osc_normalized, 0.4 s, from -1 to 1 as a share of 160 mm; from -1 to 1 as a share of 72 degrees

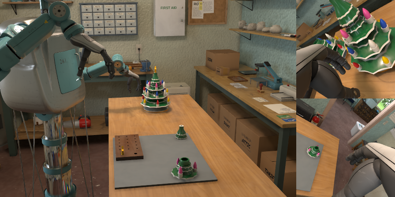R 429 -371 413, 0 0 -100, 100 0 0, 96, tips 15 -12 123, 21 106 124, 4 106 125. L 278 495 130, 1 2 -100, -54 -84 -2, 45, tips 15 -17 125, 24 -77 126, 6 -77 126. Base. Camera 876 -1321 619, -26 93 -28, 96 26 -2

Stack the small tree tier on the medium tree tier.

[0.000, 0.000, 0.000, 0.000, 0.000, 0.000, -1.00, 0.000, 0.000, 0.000, 0.000, 0.000, 0.000, 0.000, 0.000, 0.000, -0.109, -0.347, -0.098, 0.000, 0.003, 0.008, 0.07, 0.000, 0.000, 0.000, 0.000, 0.000, 0.000, 0.000, 0.000, 0.000, 0.000, 0.000, 0.000]
